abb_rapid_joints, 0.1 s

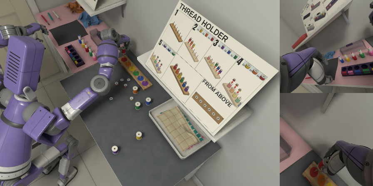R joints 146 23 -76 55 -116 81 -142, 775 -174 120, 4 -1 -100, 99 -14 4, 22, tips 16 27 124, 21 65 126, 4 64 125, -13 58 122. L joints 154 68 -63 128 73 -96 60, 519 245 202, 34 3 -94, -94 -8 -34, 40, tips 15 -19 124, 21 -74 126, 4 -74 125, -13 -74 122. Torso joints 132. Base. Camera -9 -814 1081, 47 31 -83, 55 -84 0
T_ROB_R: MoveAbsJ [146.2,23.5,-75.8,54.8,-116.4,81.1,-142.4], vmax, fine, tool0;
T_ROB_R: g_MoveTo 22.0;
T_ROB_R: Set_thumb [15.8,27.3,124.4];
T_ROB_R: Set_index [21.2,65.2,125.8];
T_ROB_R: Set_middle [3.7,63.6,125.2];
T_ROB_R: Set_ring [-12.6,57.9,122.0];
T_ROB_L: MoveAbsJ [154.2,67.5,-62.6,128.0,73.0,-96.4,59.5], vmax, fine, tool0;
T_ROB_L: g_MoveTo 40.0;
T_ROB_L: Set_thumb [14.7,-19.2,124.2];
T_ROB_L: Set_index [21.2,-74.1,125.5];
T_ROB_L: Set_middle [4.2,-74.2,125.1];
T_ROB_L: Set_ring [-12.6,-74.4,122.0];
Set_torso [132.4];
Set_base [0.0,0.0,0.0];

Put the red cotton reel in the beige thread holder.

T_ROB_R: MoveAbsJ [145.7,24.2,-76.1,56.6,-116.9,81.0,-141.4], vmax, fine, tool0;
T_ROB_R: g_MoveTo 7.0;
T_ROB_R: Set_thumb [17.8,39.5,121.3];
T_ROB_R: Set_index [20.7,55.4,123.0];
T_ROB_R: Set_middle [3.8,61.8,124.7];
T_ROB_R: Set_ring [-12.6,58.7,122.0];
T_ROB_L: g_MoveTo 39.8;
T_ROB_L: Set_thumb [14.8,-19.6,124.2];
T_ROB_L: Set_index [21.1,-73.4,125.5];
T_ROB_L: Set_middle [4.2,-73.5,125.0];
T_ROB_L: Set_ring [-12.6,-74.1,122.0];
Set_base [0.0,-0.1,0.0];
